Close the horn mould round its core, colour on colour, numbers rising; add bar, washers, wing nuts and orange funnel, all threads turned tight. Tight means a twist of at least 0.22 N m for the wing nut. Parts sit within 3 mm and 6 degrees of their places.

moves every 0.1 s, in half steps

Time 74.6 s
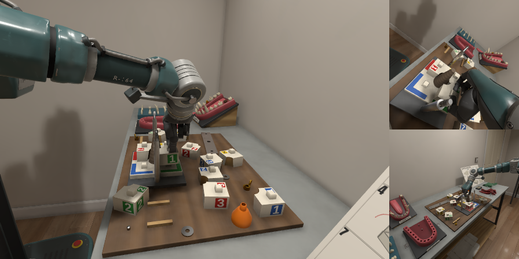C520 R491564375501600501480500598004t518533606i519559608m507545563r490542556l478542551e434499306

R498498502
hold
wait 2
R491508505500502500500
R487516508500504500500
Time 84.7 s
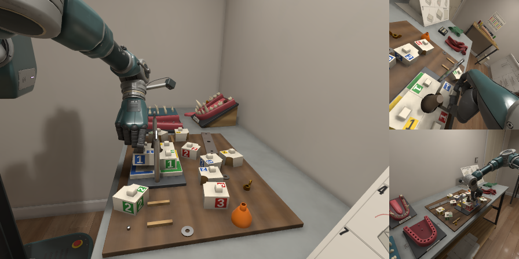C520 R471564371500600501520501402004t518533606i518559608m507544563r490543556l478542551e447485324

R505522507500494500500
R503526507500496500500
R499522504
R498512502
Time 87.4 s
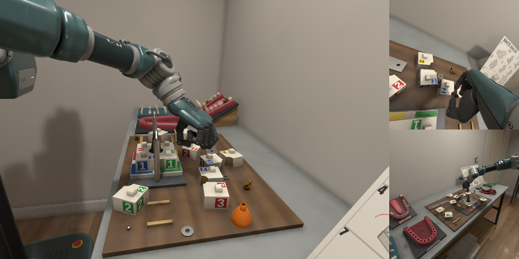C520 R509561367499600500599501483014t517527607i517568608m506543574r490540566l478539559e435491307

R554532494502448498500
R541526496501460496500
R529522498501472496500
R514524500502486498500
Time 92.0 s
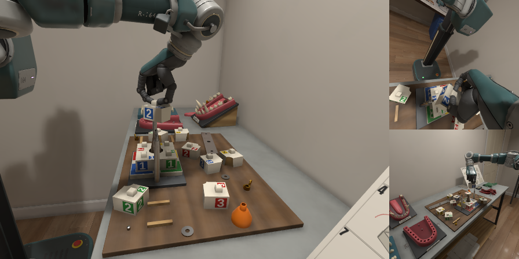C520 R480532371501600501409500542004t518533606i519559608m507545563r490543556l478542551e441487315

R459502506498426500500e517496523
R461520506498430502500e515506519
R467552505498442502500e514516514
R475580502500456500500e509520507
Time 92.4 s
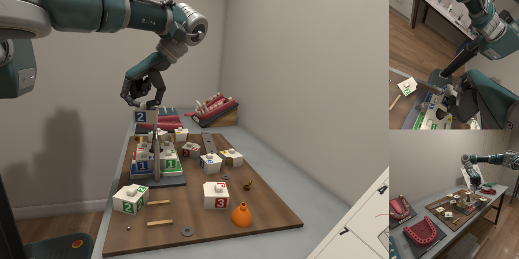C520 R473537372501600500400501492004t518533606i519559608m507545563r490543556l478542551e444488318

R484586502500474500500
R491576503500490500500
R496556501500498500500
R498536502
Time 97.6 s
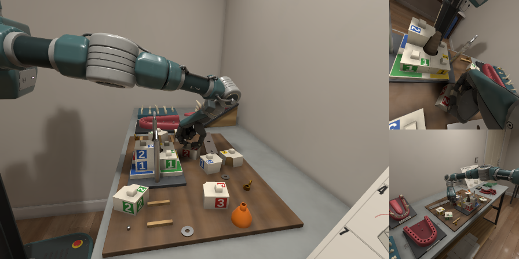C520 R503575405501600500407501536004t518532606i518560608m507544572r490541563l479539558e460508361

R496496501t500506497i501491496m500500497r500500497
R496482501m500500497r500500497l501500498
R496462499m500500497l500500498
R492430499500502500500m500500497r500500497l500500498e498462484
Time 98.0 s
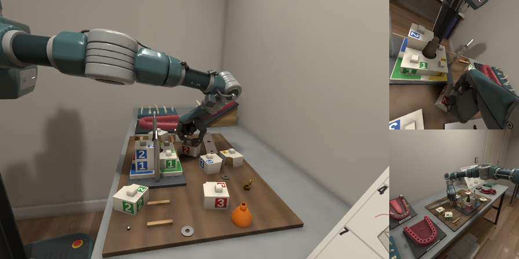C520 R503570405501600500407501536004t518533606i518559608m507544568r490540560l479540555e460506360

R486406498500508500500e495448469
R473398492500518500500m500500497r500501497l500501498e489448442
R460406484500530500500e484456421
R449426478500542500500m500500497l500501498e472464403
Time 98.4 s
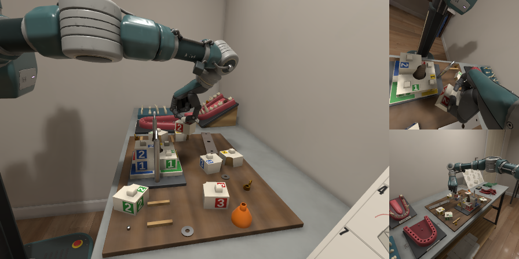C520 R497549402502600500414501551004t518533606i518559608m507544565r490541557l479540553e458495346

R437446474500550500500e458472390
R429468473500556500500m500501498r499501499l500501499
R425480472502558500500
R427486473502558502500
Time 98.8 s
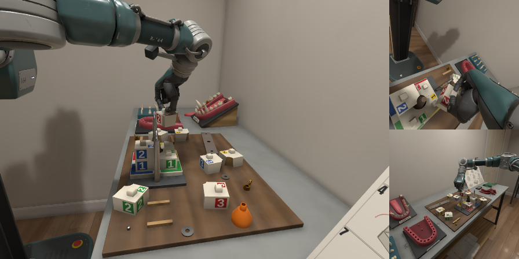C520 R482543396502600500442501582004t518533606i518559608m507545562r490542557l478541551e446491322

R429490473500556502500r500501499
R435504476500552500500e431508421
R442522479500546500500e435510434
R460544486500532500500
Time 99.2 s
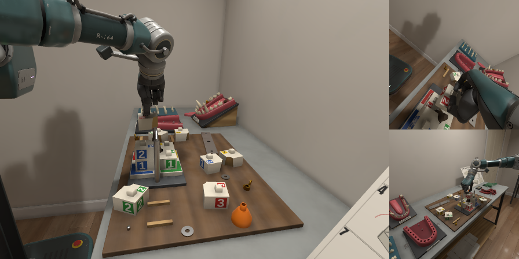C520 R469546391501600500476500597004t518533606i518559608m507545562r490543556l478542551e432492304

R477558492500518500500
R490552498
R496534499
R498514502500500500500
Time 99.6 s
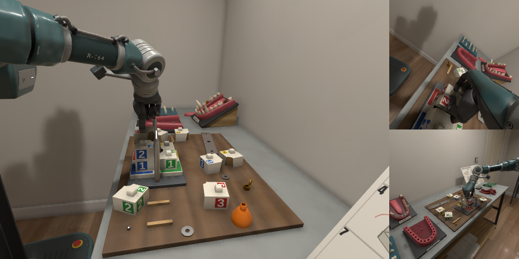C520 R468556390501600500481500598004t518533606i518559608m507545562r490543556l478542551e429496301

R496502501
hold
hold
hold
R502510498500498500500
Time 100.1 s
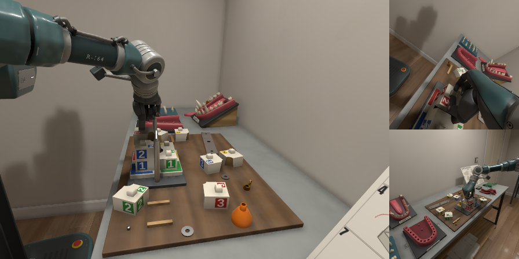C520 R468556390501600500481500598004t518533606i518559608m507545562r490543556l478542551e429496301

R507520495
R505524497500498500500
R500520498
R498510500
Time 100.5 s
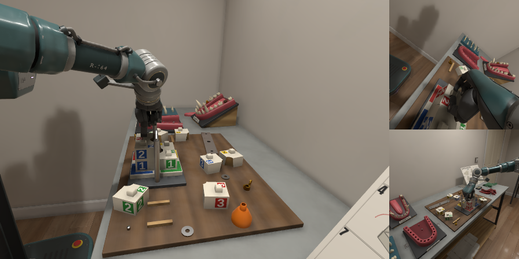C520 R469560389501600500479500598004t518533606i518559608m507545562r490543556l478542551e430497302

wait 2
Rt500503499i501495498
Rt499500500i500499500
R496500501t500499500i500501500
R496498499t500498500i500502500
R496484497500498500500t500497500i499503500
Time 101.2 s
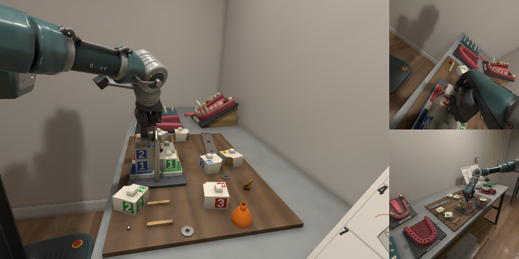C520 R469560389501600500479500598007t518531606i518561608m507545562r490543556l478542551e430497302

R497472491500494498500t500497500i499503500
R499474478500484498500t500495500i499506499m500499504r500500503l500499501
R500482462500474498500t500497500m500499506r500499504l500498505
R503488442503464496500m500500507r500498507l500499504
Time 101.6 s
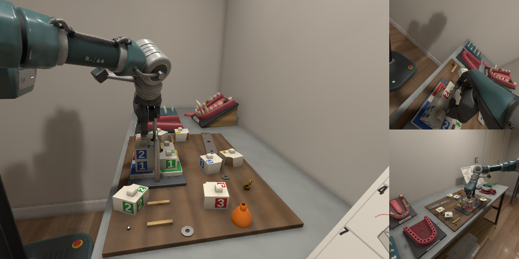C520 R469556384502600500468500595013t518527606i517567608m507544566r490542558l478540553e428497300

R503492426503456494500i500501500m500500506
R504492420503450494500m500500505r500501503l501500502
R504490420503448494500m499500504r500500502e491496495
R504490420503448494500r500500502l500500502e493496495
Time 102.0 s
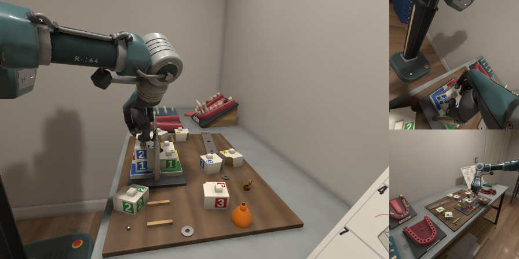C520 R471554365506600506433500575014t518527606i517568608m506544573r490541564l479540557e425498298

R504492418503450496500m500500501r500499502l500500502e494496497
R504496418503450496500
R506500420503450496500
R505524428502456498500l500499501
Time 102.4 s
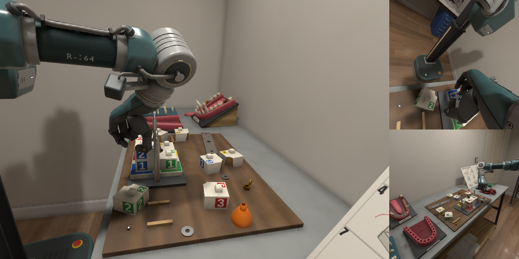C520 R473554347506599511411500545014t518527606i517568608m506544574r490540566l478540559e423497297

R503550442502464498500
R501564464500476498500
R500566484500488498500
R499550496l501500500
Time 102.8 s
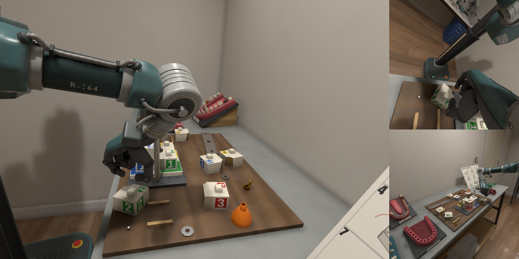C520 R473567340505599514405500531014t518527606i517568608m506544574r490540566l478539559e425500298

R496532499498498500500
R496514499
R498504502
hold
hold
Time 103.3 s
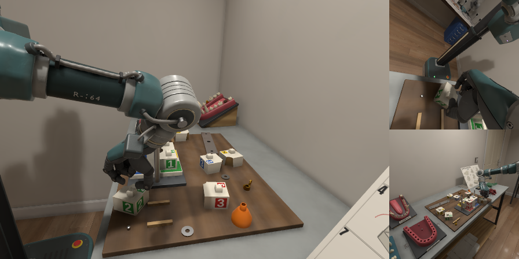C520 R473570340505599513405501531014t518527606i517568608m506544574r490540566l479539559e426501298

hold
R498508502t500505500i500495500
R500518502500502498500
R500522502i501495500
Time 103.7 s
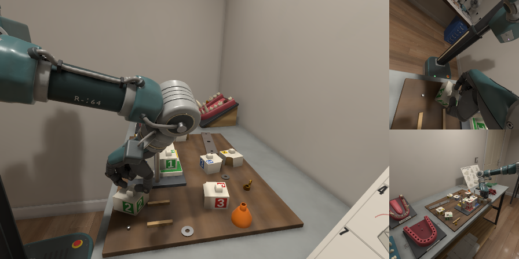C520 R474572340505599513405501531009t518530606i518564608m506544574r490540566l479539559e426501299

R498518502i501495500
R498510502t500501500i501495500
R498502502t500501500i500495500
Rt500498500i500499500
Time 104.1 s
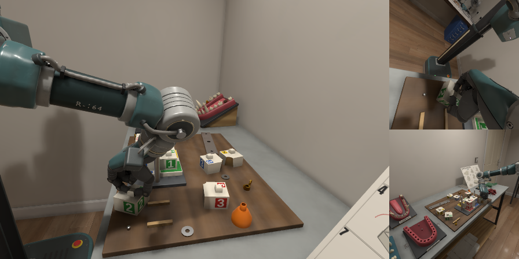C520 R474575340506599513405501532005t517531606i518559608m506544574r490540566l479539559e427502299

Rt500502499i500498498m500500499r500500499
Rt501506498i501495497m500500497r500500497l500500497
Rt501507497i501494497l501500497
R498496502m500500497r500500497
R498482502t501507497i502492497m500500497r500500497l501501498
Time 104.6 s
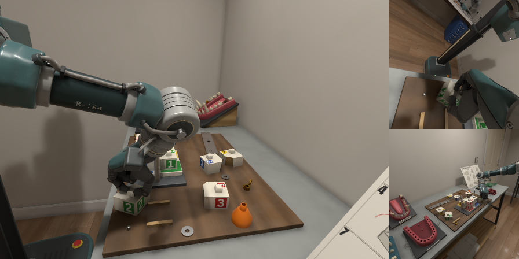C520 R474575340506599513405501532004t518532606i518559608m507544571r490540563l479539557e427502299

R498460502m500500497l500500498
R496428501t500507497i501491496m500500497r500500497l500500498
R496402501t500508496m500500497l500500498e489480494
R498386502m500500497r500501497l500501498e492474497
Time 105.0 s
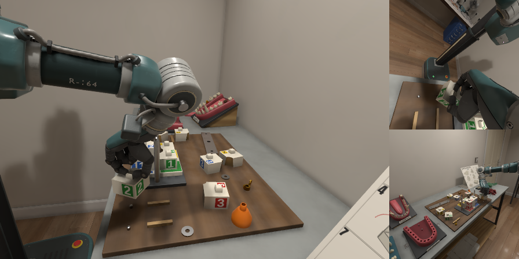C520 R474561340506599513405501532004t518533607i518559609m507544567r490540559l479539554e424499297

R499382506500498500500
R505388521500492502500m500500497r500501498l500501498
R514400539500484502500
R527430563498474500500
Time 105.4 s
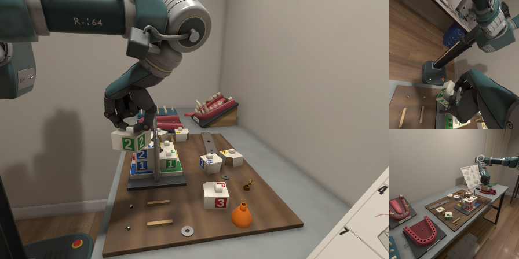C520 R475539343505599514404501528004t518533607i518559609m507544564r490541557l479541552e427494300

R536460582498466500500m500501499r499501499l500501499e569462567
R540488593500462500500e575460582
R538504593500462500500e568466587
R534514584500466500500e558482584
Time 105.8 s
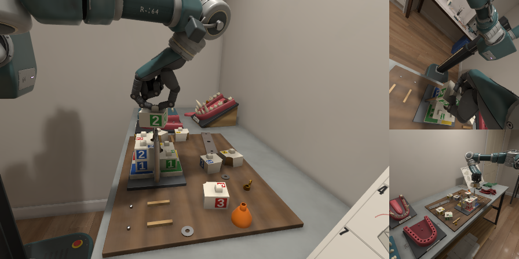C520 R484533363501599514400501499004t518533607i518559609m507545562r490542556l478542551e442486317

R530520571500470500500e549492578
R520544552500478498500e538510558
R513566534500486498500e525520538
R506576515
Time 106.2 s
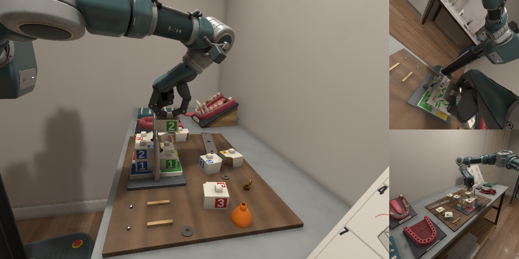C520 R489540375498599513402501482004t518533607i518559609m507545562r490542556l478542551e450487330

R499572504
R496554499
R496534501
R496514501
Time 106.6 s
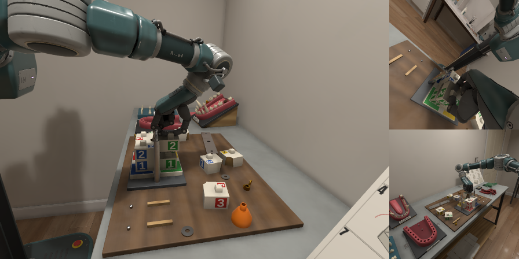C520 R490555376498599514402501481004t518533607i518559609m507545562r490542556l478542551e452492331

hold
hold
hold
R498498502500498500500
hold
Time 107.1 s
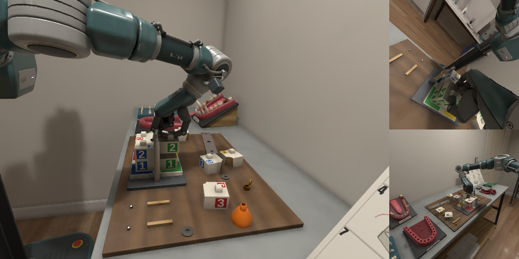C520 R490556376498599514402501480004t518533607i518559609m507545562r490542556l478542551e452492331

hold
hold
R491508505
R487518506500498500500
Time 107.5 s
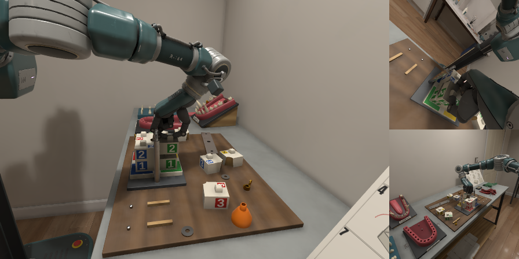C520 R489557376498599514402501480004t518533607i518559609m507545562r490542556l478542551e452493331

R487522504
R491520503500498500500e503506505
R496512501e501500504
hold
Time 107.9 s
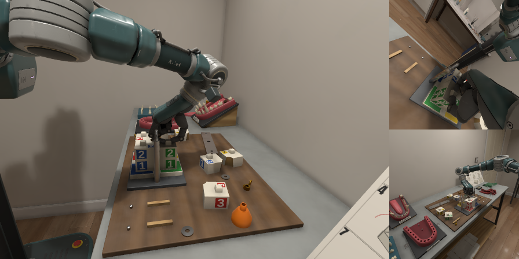C520 R488560376498599514402501479004t518533607i518559608m507545562r490542556l478542551e452493331

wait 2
Rt500504498i501495497
R498500502t500499500i500499500
Ri500501500
R498496502t500498500i500502500
R498480502500502500500t500497500i500503500
R500464502500506500500t500497501i499503500
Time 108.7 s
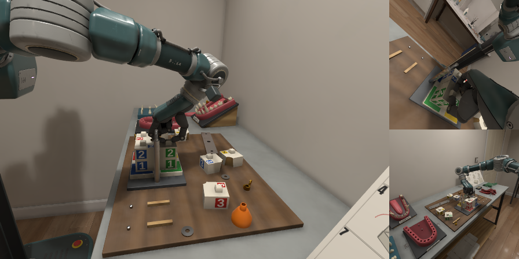C520 R488560377498599514402501479007t518531606i518561608m507545562r490542556l478542551e452493331

R507464505498520500500t500495500i499507500m500499504r500500503l500499503
R519474509498536500500t499497500m500499506r500499504
R528492514498552500500i500503499m500500507r501497505l501498506e503500507
R534506517498564500500m500500506r500499505e503506505
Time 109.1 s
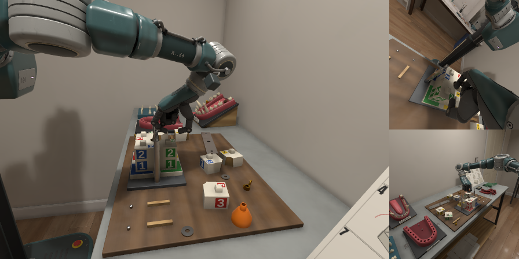C520 R492554378501599513400501504015t517526607i517568608m507544568r490540560l478540554e452492331

R538512518498570500500m500500506r500500504l500500503e500510500
R538516516496572499500r500501503l500500502
R540514518496572499500r500500502l500500502
R540514518498574502500r500500502
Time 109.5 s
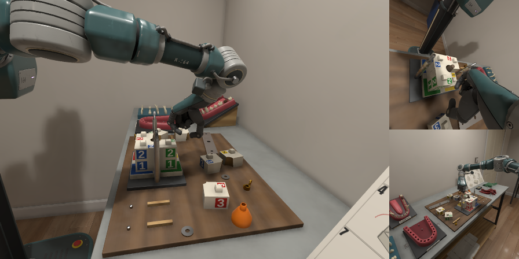C520 R502557382506600508417501555014t517526607i517567608m507544574r490540565l478540558e452494331

R540514518500574502500e497506491
R540514518498574500500
R542514518498574500500
R540514518500574502500
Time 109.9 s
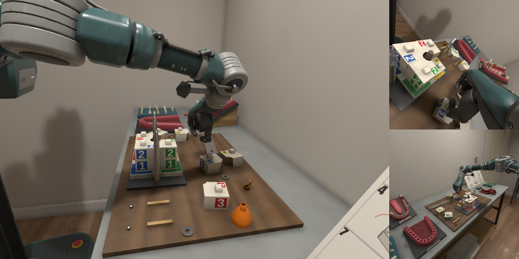C520 R510560385507600503453501588014t517526607i517567608m507544574r490540566l478540559e451495328

R542514518500574502500e497498493
R542514518500574502500e497494495
R540514518500572500500e498492498
R540514516500572500500e500498500
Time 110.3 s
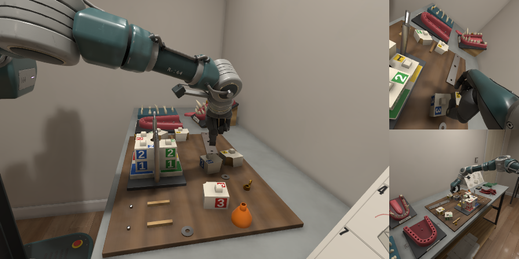C520 R520563389505600500507500600014t517526607i517567608m507544574r490540566l478540559e450494327

R542514518500574502500
R542514518502574502500
R540514518502572500500e512488526
R536514518500570500500e515492533
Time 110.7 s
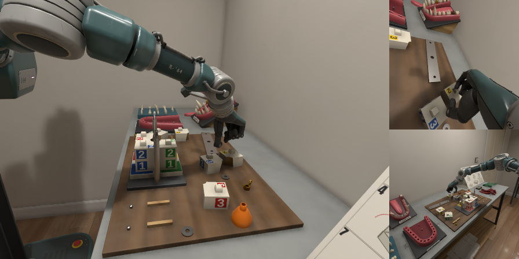C520 R531567392501600499563500577014t517526607i517567608m507544574r490540566l478540559e452491331

R534512517500562500500e516488541
R530508515502552498500e518494541
R519506511500538498500e514502530
R509504505500526500500
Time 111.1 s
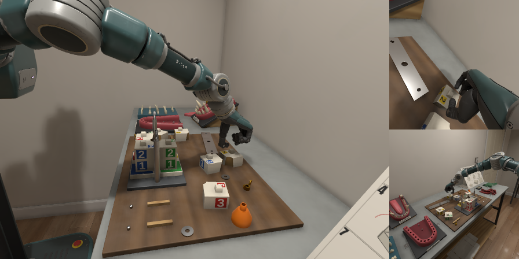C520 R538569396501600500588499548014t517526607i517567608m507544574r490540566l478540559e454489338

R503502505500514500500
hold
R496498501
hold
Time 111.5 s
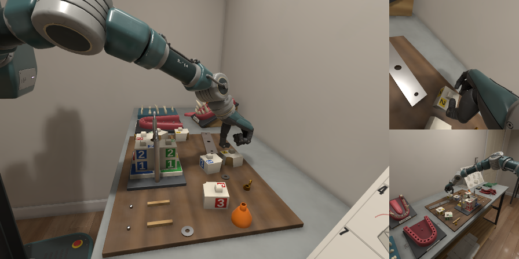C520 R538570396500600500591499542014t517526607i517567608m507544574r490540566l478540559e455489340

hold
hold
R496508501t500505500i500495500
R496518501e501526496
R496522501i501495500
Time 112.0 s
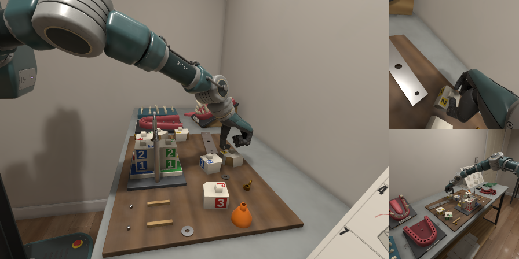C520 R538572396500600500591499542009t517529607i518564608m507544574r490540566l478540559e455491339

R496520499t501502500i501495500
Ri501495500
Rt500502500i500495500
Rt500499499i500499499
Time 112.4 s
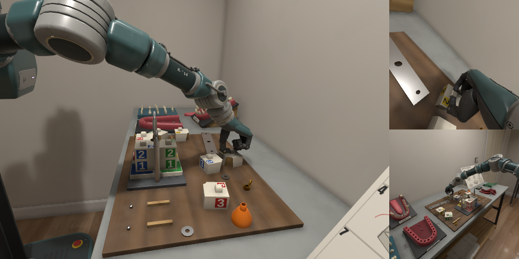C520 R538575396500600500591499542005t517531607i518559608m507544574r490540566l478540559e455493339

Rt500503498i500497498m500500499r500500499l501500499
R498500502t501506496i501495496m500500497r500500497l501500497
Rt501507497i501494497
R496496501t501508497i502492497m500500497r500500497
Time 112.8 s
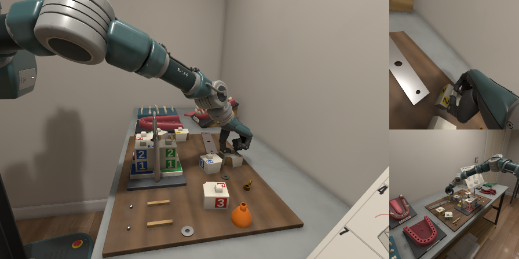C520 R538575396500600500591499542004t518532606i518559607m507544572r490540563l479540557e455493340

R496482501t500507497m500500497r500500497l500500498e498510490
R496464501m500500497l500500498e494508483
R488446500m500500497r500500497l500501498
R478436501
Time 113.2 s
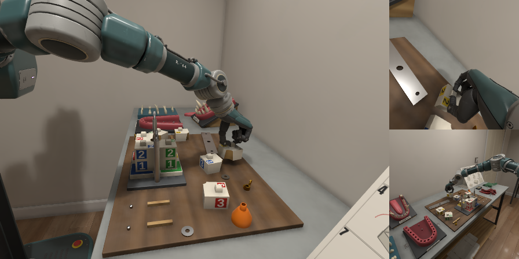C520 R537567396501600500591499542004t518532607i520559608m507544567r490540560l479540554e454492336

R454446499500506500500i500492495m500500497r500501497l500501498
R430460497500510500500e473484449
R410464496500512500500m500500497r500501498l500501498
R398462495500512500500
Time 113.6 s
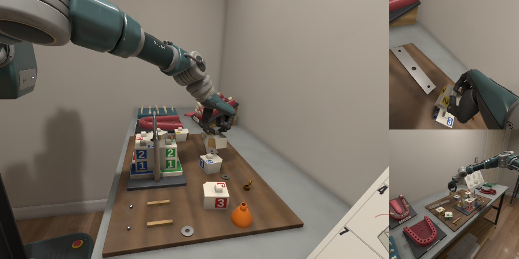C520 R521558395501600501594499535004t518532607i518559608m507544564r490541557l478541552e448487325

R389460497500512500500
R389462497500514502500m500501499r499501499l500500499
R393464496500514502500e466486460
R401468497500512502500
